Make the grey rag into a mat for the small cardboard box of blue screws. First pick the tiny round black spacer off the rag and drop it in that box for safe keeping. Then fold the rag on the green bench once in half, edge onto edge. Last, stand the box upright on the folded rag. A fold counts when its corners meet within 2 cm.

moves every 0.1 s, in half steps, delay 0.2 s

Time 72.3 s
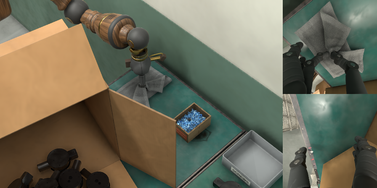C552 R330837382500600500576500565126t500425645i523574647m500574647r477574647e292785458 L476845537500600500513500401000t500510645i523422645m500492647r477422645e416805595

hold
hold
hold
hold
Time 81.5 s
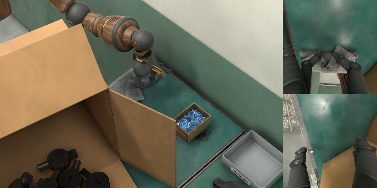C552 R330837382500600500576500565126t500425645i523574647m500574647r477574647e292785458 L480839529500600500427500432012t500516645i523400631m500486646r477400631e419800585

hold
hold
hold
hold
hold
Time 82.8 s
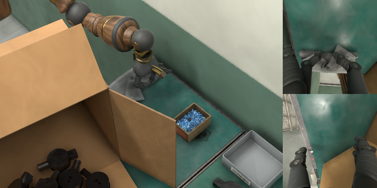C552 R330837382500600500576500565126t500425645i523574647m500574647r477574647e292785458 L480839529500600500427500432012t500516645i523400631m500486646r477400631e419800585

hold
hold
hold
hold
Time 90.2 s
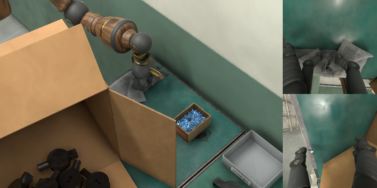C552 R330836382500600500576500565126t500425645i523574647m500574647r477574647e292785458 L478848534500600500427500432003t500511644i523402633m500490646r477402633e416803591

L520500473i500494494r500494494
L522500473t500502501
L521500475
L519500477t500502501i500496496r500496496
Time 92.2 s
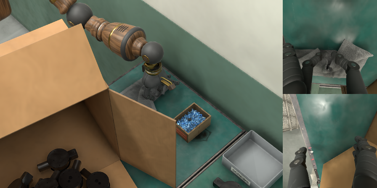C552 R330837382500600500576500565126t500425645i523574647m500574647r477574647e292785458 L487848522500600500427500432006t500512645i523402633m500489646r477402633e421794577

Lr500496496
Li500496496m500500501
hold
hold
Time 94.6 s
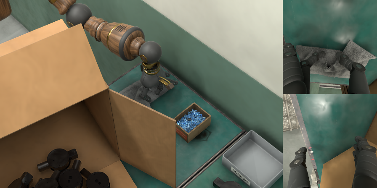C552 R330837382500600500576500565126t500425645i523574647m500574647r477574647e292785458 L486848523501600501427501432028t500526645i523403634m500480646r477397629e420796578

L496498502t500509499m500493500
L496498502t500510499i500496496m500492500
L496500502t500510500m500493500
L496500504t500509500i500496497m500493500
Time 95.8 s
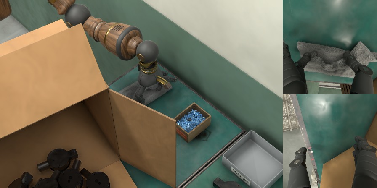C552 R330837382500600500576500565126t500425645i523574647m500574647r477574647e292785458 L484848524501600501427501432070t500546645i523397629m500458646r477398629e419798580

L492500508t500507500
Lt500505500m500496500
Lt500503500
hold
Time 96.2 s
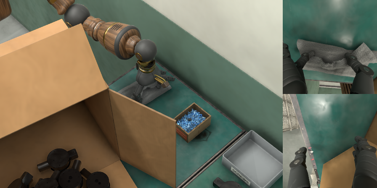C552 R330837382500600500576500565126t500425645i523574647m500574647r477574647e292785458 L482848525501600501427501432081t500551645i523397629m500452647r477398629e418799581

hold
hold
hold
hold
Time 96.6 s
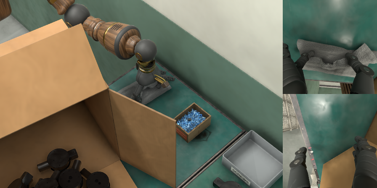C552 R330837382500600500576500565126t500425645i523574647m500574647r477574647e292785458 L482848525501600501427501432085t500553645i523397629m500450647r477398629e418799582

hold
hold
hold
Lt500500499
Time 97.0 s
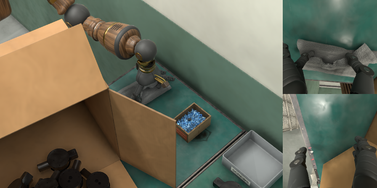C552 R330837382500600500576500565126t500425645i523574647m500574647r477574647e292785458 L482848525501600501427501432085t500553645i523397629m500450647r477398629e418799581

hold
hold
Lt500500501
Lt500500501
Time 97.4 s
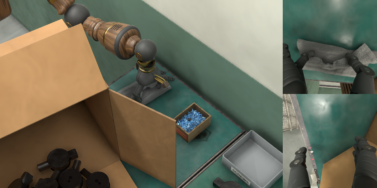C552 R330837382500600500576500565126t500425645i523574647m500574647r477574647e292785458 L482848525501600501427501432084t500553644i523397629m500450647r477398629e418799581

hold
hold
hold
Lt500499500
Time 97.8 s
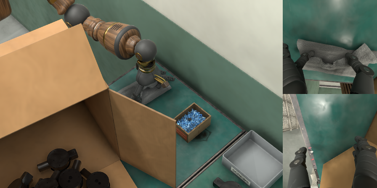C552 R330837382500600500576500565126t500425645i523574647m500574647r477574647e292785458 L482848525501600501427501432084t500553645i523397629m500450647r477398629e418799581

hold
hold
hold
hold
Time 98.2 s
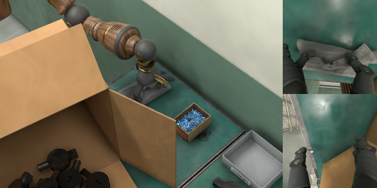C552 R330837382500600500576500565126t500425645i523574647m500574647r477574647e292785458 L482848525501600501427501432084t500552645i523397629m500450647r477398629e418799581

hold
hold
hold
hold
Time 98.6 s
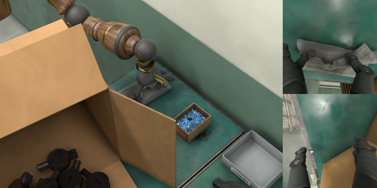C552 R330837382500600500576500565126t500425645i523574647m500574647r477574647e292785458 L482848525501600501427501432084t500552645i523397629m500450647r477398629e418799581

hold
hold
L500500500498500502500
L500502502498500504500t500503499m500496500
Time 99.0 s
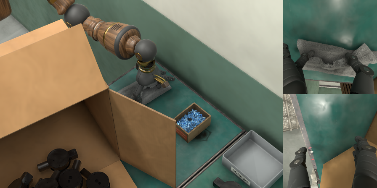C552 R330837382500600500576500565126t500425645i523574647m500574647r477574647e292785458 L482848525501600501427501432084t500552645i523397629m500450647r477398629e418799581

L496502502498504502500t500504499
L492502500500508500500t500505500m500495500
L490500499500510500500t500507500m500493500
L490500499500510500500t500505500
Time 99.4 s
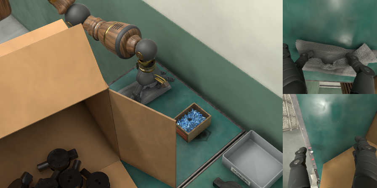C552 R330837382500600500576500565126t500425645i523574647m500574647r477574647e292785458 L482848525499600499425499434088t500554644i523397629m500448647r477398629e418799582

L490502499500510500500t500509499m500490499
L492500500500508500500t500506499m500493499
L492500500500508500500t500511499m500489499
L492500502500510500500t500507499m500493499
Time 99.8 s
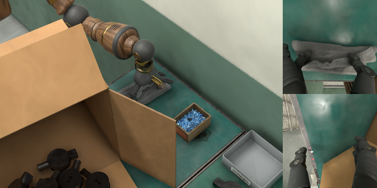C552 R330837382500600500576500565126t500425645i523574647m500574647r477574647e292785458 L480848525500600499420499440102t500560644i523397629m500441647r477398629e417800582

L492500504500512500500t500506500m500491499
L494500504500512500500
L494500504500512500500t500502501m500494499
L492500506500514502500m500495500
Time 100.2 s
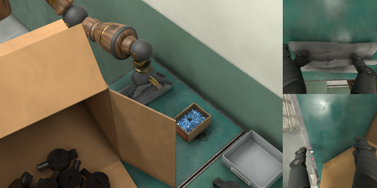C552 R330837382500600500576500565126t500425645i523574647m500574647r477574647e292785458 L478848525500600500416499446118t500568644i523397629m500432646r477398629e416801583

L492500506500514502500t500502501m500496500
L494498506500510500500
L496498504500506500500m500500501
Lt500501500m500501500
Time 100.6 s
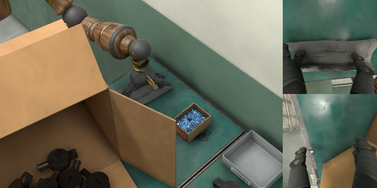C552 R330837382500600500576500565126t500425645i523574647m500574647r477574647e292785458 L476848526499600500411499455126t500570645i523397629m500426646r477398629e415802584

Lt500496501i500501501m500506502
Lt500491502i500504504m500514504r500504503
Lt500486503i500506505m500522505r500506505
Lt500487503i500506505m500521505r500506505
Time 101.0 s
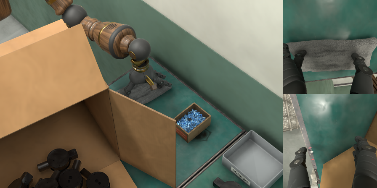C552 R330837382500600500576500565126t500425645i523574647m500574647r477574647e292785458 L476848526499600500410499456123t500570645i523397629m500429647r477398629e415803585

Lt500492501i500506505m500514502r500506505
Lt500498500i500506505m500503500r500506505
Lt500502499i500507505m500497499r500507505
Li500505503m500495498r500507504
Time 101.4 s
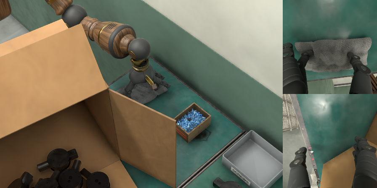C552 R330836382500600500576500565126t500425645i523574647m500574647r477574647e292785458 L476848527499600500410499456095t500558648i523404635m500445651r477405635e415803585

Lt500501498i500501500r500502501
Li500500499m500497498r500501500
L500502500500500500500r500498499
Li500498499r500496498
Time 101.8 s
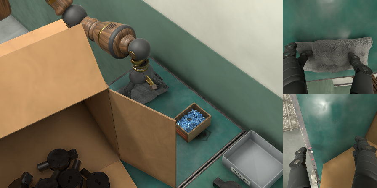C552 R330837382500600500576500565126t500425645i523574647m500574647r477574647e292785458 L476848526499600500410499456101t500560646i523410638m500442649r477411639e415803585

Lt500499499i500495497m500499499r500495496
Li500495497m500499499r500495496
Li500495497r500494495
Li500496497
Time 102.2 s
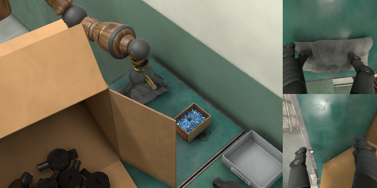C552 R330837382500600500576500565126t500425645i523574647m500574647r477574647e292785458 L476848526499600500410499456101t500560645i523406636m500441648r477407637e415803585

Lr500492494
Li500498498
Li500498498
Lr500498498
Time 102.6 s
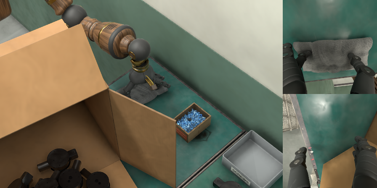C552 R330837382500600500576500565126t500425645i523574647m500574647r477574647e292785458 L476848526499600500410499456101t500560645i523402633m500440647r477403634e415803585

hold
Li500499499
hold
hold
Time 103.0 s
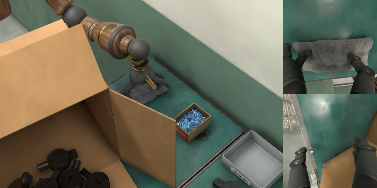C552 R330837382500600500576500565126t500425645i523574647m500574647r477574647e292785458 L476848526499600500410499456101t500560645i523401632m500440647r477400631e415803585

hold
L498498500
L498486502500504500500
L498474504500508500500t500497501m500503501
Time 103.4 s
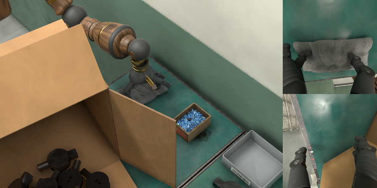C552 R330837382500600500576500565126t500425645i523574647m500574647r477574647e292785458 L476848526499600500410499456101t500560645i523400631m500440647r477399631e415803585

L494466506500514500500t500487501i500502502m500519501r500503503
L488464507500518500500t500476500i500505504m500536499r500506505
L488476505500524500500t500500499i500497498m500498499r500498498
L492490504500530500500t500499499m500495498
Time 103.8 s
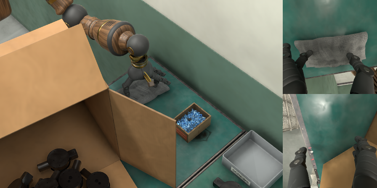C552 R330837382500600500576500565126t500425645i523574647m500574647r477574647e292785458 L475843527499600500408499462094t500557645i523400631m500445648r477399631e415803585

L492496504500532500500t500501499m500497499
L494496504500532498500t500494500m500509499
L492498504500532498500t500490500m500511500
L490498503498532500500t500489500m500512500
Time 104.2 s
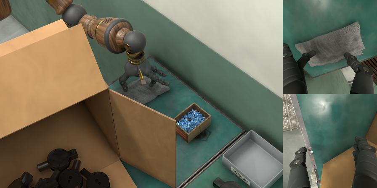C552 R330837382500600500576500565126t500425645i523574647m500574647r477574647e292785458 L473840528500600500401500485075t500549645i523397629m500456647r477398630e414804587

L490498505498532500500m500512500
L492500506500532498500t500489500m500512500
L490500505500532498500t500488500m500506500
L490500503500532500500t500488500m500506500
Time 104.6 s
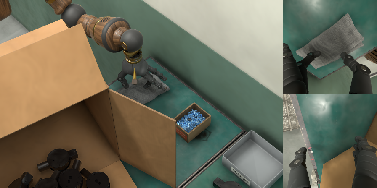C552 R330837382500600500576500565126t500425645i523574647m500574647r477574647e292785458 L471840529501600499401501510051t500538645i523397629m500469647r477398629e413805589

L490500505500532500500t500492498i500501501m500513496r500501501
L490500505500532500500t500483494i500504503m500530488r500505504
L490500505500532500500t500496499i500501500m500504499r500500501
L490498503500532498500t500500501i500499499m500491503r500499499
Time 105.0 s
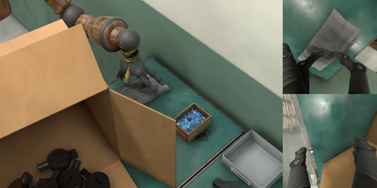C552 R330837382500600500576500565126t500425645i523574647m500574647r477574647e292785458 L469840530501600499405502532032t500528645i523397629m500477646r477398629e412806590

L490500505500532498500
L488500505500532500500
L490500505500532500500
L490500503500532498500
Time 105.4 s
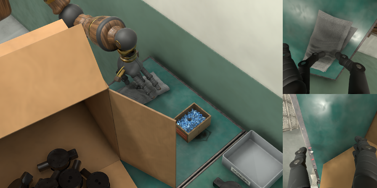C552 R330837382500600500576500565126t500425645i523574647m500574647r477574647e292785458 L467840531502600498416502554025t500523644i523398629m500481645r477398630e410808592

L490500503498532498500
L490500505498530500500
L492500506500528500500
L494498504500524500500
